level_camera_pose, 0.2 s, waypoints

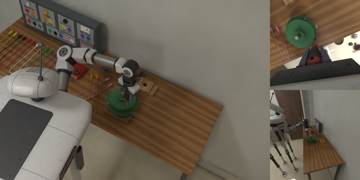R 72 1354 1031, 0 100 0, 73 0 -68, 33. Base. Camera 1569, 6 78 62, 100 -8 0
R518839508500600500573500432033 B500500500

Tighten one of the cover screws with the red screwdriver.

R518838508499600500569500428001
